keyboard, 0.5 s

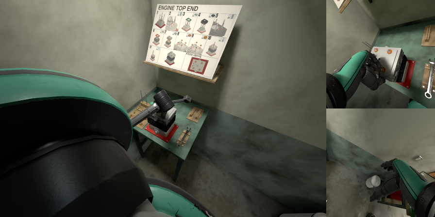R 576 147 -108, 0 100 0, 68 0 73, 96, tips 15 -12 123, 21 106 124, 4 106 125, -13 107 122, -28 104 102. L -8 452 394, 0 100 0, 23 0 -97, 2, tips 17 -34 106, 18 -57 108, 6 -43 69, -10 -40 61, -21 -40 55. Base. Head 43 45. Camera 640, 0 71 70, 100 1 0

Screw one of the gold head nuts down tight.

L> d1 f1 w2 e49 x2 thumb 0 -1 0 index 0 1 0 middle 0 -1 -4 ring 0 -1 -3 little -1 -1 -2
